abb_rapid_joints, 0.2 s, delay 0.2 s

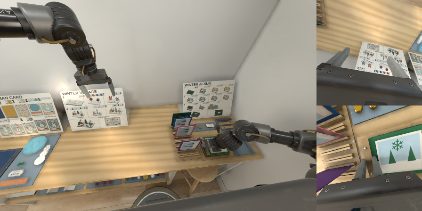R joints 41 67 -74 125 -52 -40 -51, 380 -351 44, 31 11 -94, -1 -99 -12, 19. L joints 124 22 -120 91 -75 31 154, 563 220 379, 0 0 -100, 0 100 0, 110. Torso joints 802. Base. Camera 130 -10 713, 69 -9 -72, -12 -99 0
T_ROB_R: MoveAbsJ [40.8,67.0,-74.3,124.7,-52.2,-39.5,-50.7], vmax, fine, tool0;
T_ROB_R: g_MoveTo 18.7;
T_ROB_L: MoveAbsJ [124.1,22.3,-119.6,90.6,-74.5,31.2,154.4], vmax, fine, tool0;
T_ROB_L: g_MoveTo 110.0;
Set_torso [802.1];
Set_base [0.0,0.0,0.0];

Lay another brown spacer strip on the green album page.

T_ROB_R: MoveAbsJ [40.0,66.5,-74.5,123.8,-51.1,-40.0,-51.9], vmax, fine, tool0;
T_ROB_R: g_MoveTo 33.7;
Set_base [-0.1,-0.1,0.0];
